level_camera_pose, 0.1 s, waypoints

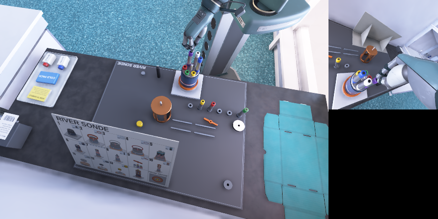R 99 480 448, 0 100 0, -84 0 -55, 0, tips 15 43 124, 24 49 125, 6 49 124. Base. Camera 732, -2 93 36, 100 2 0
R525620362500600500416500445000t500500500i500500500m500500500 B500500500

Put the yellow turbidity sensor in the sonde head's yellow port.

R524620362500600500416500445001t502513495i498494497m500495497 B500500501
